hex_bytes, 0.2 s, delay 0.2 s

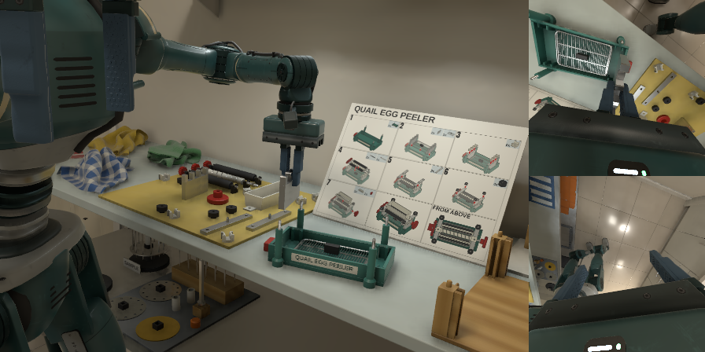R -123 61 358, 0 100 0, -16 0 -99, 110. L 64 296 985, 0 100 0, -93 0 37, 12. Base. Camera 1304, 1 28 96, 100 -4 0

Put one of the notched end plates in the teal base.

8008008008008008000008057FC8FB80E7FF7FDFFE800800800
